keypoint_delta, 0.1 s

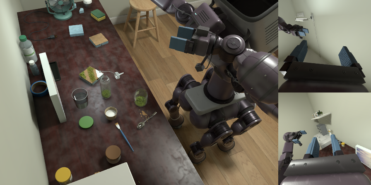R -59 462 904, -9 -16 -98, -99 15 7, 36. L 153 498 639, -92 7 37, -38 -26 -89, 94. Camera 1015, 4 78 62, 100 -5 0

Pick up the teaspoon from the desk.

R486507472514468512516478500 L501500500499499500499499500
